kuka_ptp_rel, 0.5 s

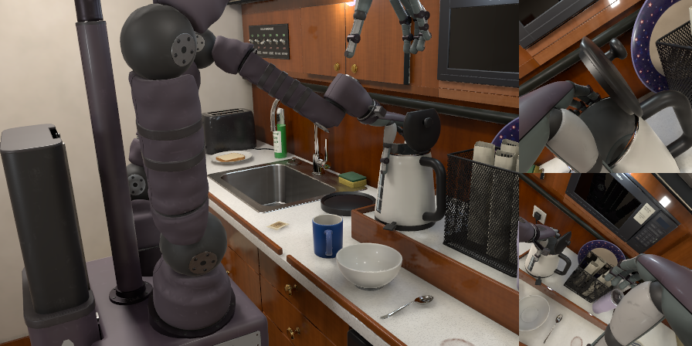R joints 2 -13 30 88 -26 78 22, 434 -227 470, 0 0 -100, 100 0 0, 114, tips 15 -24 137, 21 109 141, 4 109 141, -13 110 136, -28 111 118. L joints -28 28 -6 107 -91 23 100, 695 -4 169, 23 -14 -96, -97 -3 -23, 114, tips 15 30 134, 21 -113 139, 4 -112 140, -12 -111 135, -28 -111 118. Torso joints 525. Camera -158 -970 526, 40 87 -29, 90 -43 -6

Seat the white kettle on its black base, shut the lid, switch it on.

L: GRIP(103.7)
L: SET_thumb({thumb_x 0.5, thumb_y -23.1, thumb_z 8.8})
L: SET_index({index_x -0.9, index_y 11.0, index_z 1.1})
L: SET_middle({middle_x 0.0, middle_y 3.1, middle_z -1.1})
L: SET_ring({ring_x 0.0, ring_y -0.7, ring_z 0.6})
L: SET_little({little_x -0.4, little_y -2.9, little_z -1.0})
